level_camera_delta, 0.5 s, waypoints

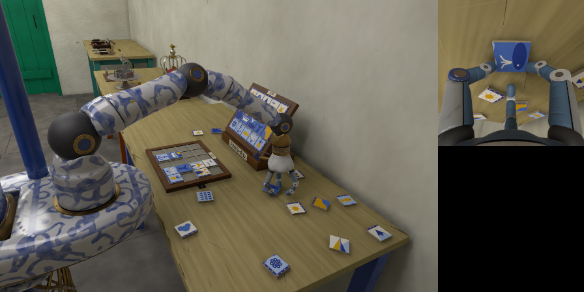R 247 608 833, 11 99 -8, 89 -6 45, 51, tips 0 -36 146, 30 20 146, -25 14 144. Base. Camera 626, 2 47 88, 100 -4 0

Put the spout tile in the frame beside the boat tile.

R484483508500488500481t500510498i491489497m506497498 B500500500
